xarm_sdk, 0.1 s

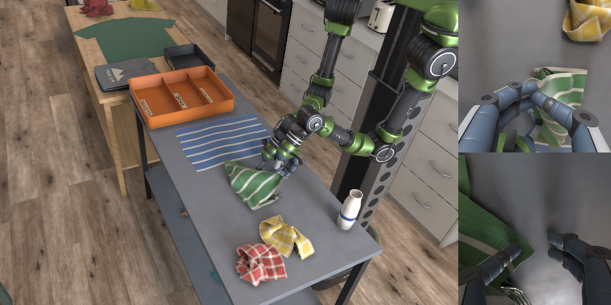R 479 13 17, 1 0 -100, -100 -1 -1, 34, tips 0 -27 145, 12 25 147, -12 25 147. L 502 135 137, 0 0 -100, 100 7 0, 0, tips 0 3 141, 12 -5 144, -12 -6 144. Base. Camera 1150 924 1083, -35 -67 -65, -90 42 5
right.set_servo_cartesian([479.4, 12.6, 17.0, -179.6, 0.1, -89.6])
right.set_gripper_position(232)
right.move_thumb(0.0, -26.8, 145.2)
right.move_index(11.5, 24.8, 146.6)
right.move_middle(-11.5, 24.5, 146.6)
left.set_servo_cartesian([502.1, 135.2, 136.8, -179.8, 0.0, 94.3])
left.set_gripper_position(0)
left.move_thumb(0.0, 3.2, 140.7)
left.move_index(11.5, -4.8, 143.7)
left.move_middle(-11.5, -6.4, 144.4)
base.move(0.0, 0.0, 0.0)

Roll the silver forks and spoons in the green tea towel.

right.set_servo_cartesian([464.8, 5.8, 15.4, -179.9, 0.0, -89.6])
right.set_gripper_position(235)
right.move_thumb(0.0, -26.0, 145.4)
right.move_index(11.5, 25.2, 147.1)
right.move_middle(-11.5, 25.0, 147.1)
left.set_servo_cartesian([499.1, 133.5, 134.6, -179.8, 0.0, 94.3])
left.move_thumb(0.0, -15.0, 129.4)
left.move_index(11.5, 12.0, 134.7)
left.move_middle(-11.5, 12.5, 134.4)
